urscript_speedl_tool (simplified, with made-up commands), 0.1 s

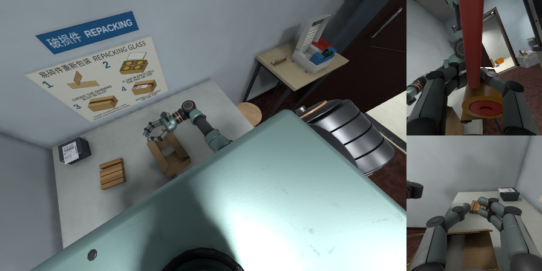R -258 581 278, -82 14 -55, -56 0 83, 12, tips 0 -15 145, 12 14 146, -12 14 147. L -88 576 -17, 84 -25 47, 54 49 -69, 16, tips 0 17 145, 12 -17 147, -12 -16 146. Base. Camera 821, 0 90 44, 100 0 0

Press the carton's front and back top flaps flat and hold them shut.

right: speedl(in_tool([0.000, 0.000, 0.000, 0.00, 0.00, 0.00]), a=5)
right: rq_move(230)
right: set_thumb([0.000, 0.000, 0.000])
right: set_index([0.000, 0.000, 0.000])
right: set_middle([0.000, 0.000, 0.000])
left: speedl(in_tool([0.047, -0.012, 0.063, -0.01, -0.55, 0.65]), a=5)
left: rq_move(253)
left: set_thumb([0.000, 0.000, 0.000])
left: set_index([0.000, 0.000, 0.000])
left: set_middle([0.000, 0.000, 0.000])
set_base([0.000, 0.000, 0.00])
